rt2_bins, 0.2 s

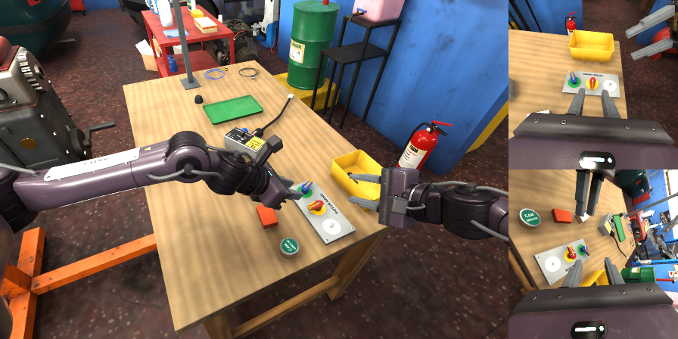R 542 -134 183, 56 63 -53, 60 13 79, 42. L 537 5 153, 47 -61 -64, -79 -61 0, 31. Camera 135 16 619, 69 14 -71, 20 -98 0

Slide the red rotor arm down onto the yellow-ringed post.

1 128 128 128 128 128 128 158 128 128 128 128 128 128 183
